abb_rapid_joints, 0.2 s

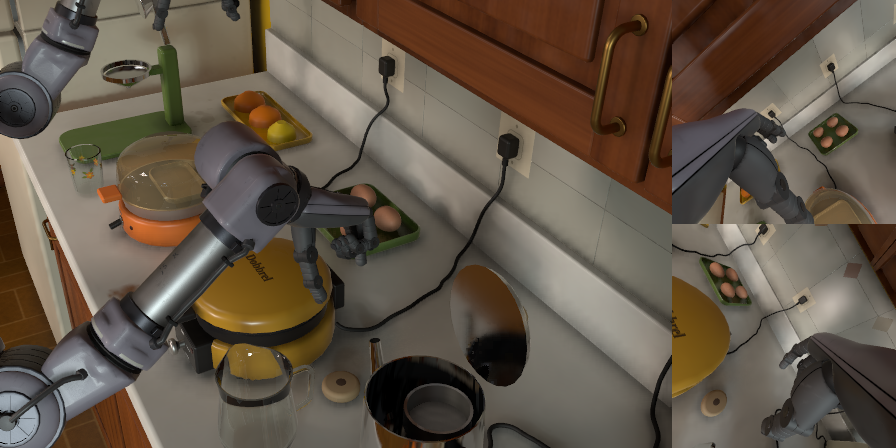R joints 35 31 94 -149 84 156, 615 -338 1117, 17 -25 -95, 93 36 7, 46, tips 15 4 125, 24 88 126, 5 44 74, -11 40 66, -27 38 59. L joints 61 -22 91 -22 -115 -1, 608 135 1291, 0 0 -100, -100 0 0, 96, tips 15 12 123, 26 -105 124, 5 -106 125, -16 -106 122, -40 -102 103. Torso joints 695. Base. Camera 240 -1052 1711, 38 75 -54, 89 -45 0
T_ROB_R: MoveAbsJ [34.5,30.7,94.1,-148.5,84.1,156.0], vmax, fine, tool0;
T_ROB_R: g_MoveTo 46.4;
T_ROB_R: Set_thumb [14.7,4.5,124.7];
T_ROB_R: Set_index [24.2,88.1,125.9];
T_ROB_R: Set_middle [5.0,43.6,74.3];
T_ROB_R: Set_ring [-11.3,40.1,65.9];
T_ROB_R: Set_little [-27.0,37.6,59.4];
T_ROB_L: MoveAbsJ [60.6,-21.6,91.5,-21.7,-114.9,-0.6], vmax, fine, tool0;
T_ROB_L: g_MoveTo 96.0;
T_ROB_L: Set_thumb [15.0,12.0,123.1];
T_ROB_L: Set_index [25.9,-105.4,124.4];
T_ROB_L: Set_middle [5.0,-106.2,125.3];
T_ROB_L: Set_ring [-16.1,-106.4,121.7];
T_ROB_L: Set_little [-39.7,-102.0,103.2];
Set_torso [694.7];
Set_base [0.0,0.0,0.0];

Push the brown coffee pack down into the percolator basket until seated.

T_ROB_R: MoveAbsJ [31.6,28.2,89.9,-151.6,80.4,159.9], vmax, fine, tool0;
T_ROB_R: g_MoveTo 46.6;
T_ROB_R: Set_thumb [14.8,4.6,124.7];
T_ROB_R: Set_index [24.6,88.9,126.2];
T_ROB_R: Set_middle [5.0,43.6,74.4];
T_ROB_R: Set_ring [-11.3,40.1,66.0];
T_ROB_R: Set_little [-27.1,37.6,59.5];
